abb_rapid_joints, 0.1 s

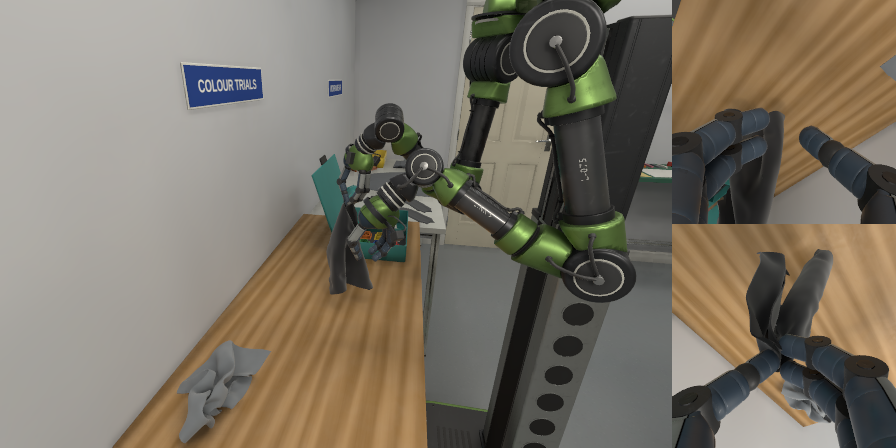R joints -36 3 134 -38 -103 -130, 441 -45 1180, 18 11 -98, -85 52 -10, 0, tips 0 -12 145, 12 5 145, -12 4 148. L joints -16 -26 147 -23 -78 -128, 367 160 1122, 23 -22 -95, 84 54 8, 22, tips 0 20 145, 12 -19 147, -12 -20 147. Torso joints 799. Base. Camera 290 879 1494, 19 -90 -38, -98 -20 0
T_ROB_R: MoveAbsJ [-35.9,3.2,133.7,-38.2,-103.0,-129.8], vmax, fine, tool0;
T_ROB_R: g_MoveTo 0.0;
T_ROB_R: Set_thumb [0.0,-11.9,144.7];
T_ROB_R: Set_index [11.5,4.9,145.3];
T_ROB_R: Set_middle [-11.5,3.7,147.6];
T_ROB_L: MoveAbsJ [-16.4,-26.5,146.7,-22.7,-77.8,-128.5], vmax, fine, tool0;
T_ROB_L: g_MoveTo 22.2;
T_ROB_L: Set_thumb [0.0,20.0,145.3];
T_ROB_L: Set_index [11.5,-19.0,146.6];
T_ROB_L: Set_middle [-11.5,-19.6,146.8];
Set_torso [798.6];
Set_base [0.0,0.0,0.0];

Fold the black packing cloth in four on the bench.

T_ROB_R: MoveAbsJ [-35.9,6.3,132.5,-42.7,-104.6,-123.1], vmax, fine, tool0;
T_ROB_R: Set_thumb [0.0,8.2,135.0];
T_ROB_R: Set_index [11.5,-8.7,139.0];
T_ROB_R: Set_middle [-11.5,-15.2,138.0];
T_ROB_L: MoveAbsJ [-14.1,-29.5,146.1,-22.9,-71.2,-120.7], vmax, fine, tool0;
T_ROB_L: g_MoveTo 22.6;
T_ROB_L: Set_thumb [0.0,20.6,145.7];
T_ROB_L: Set_index [11.5,-19.6,146.4];
T_ROB_L: Set_middle [-11.5,-19.5,146.8];
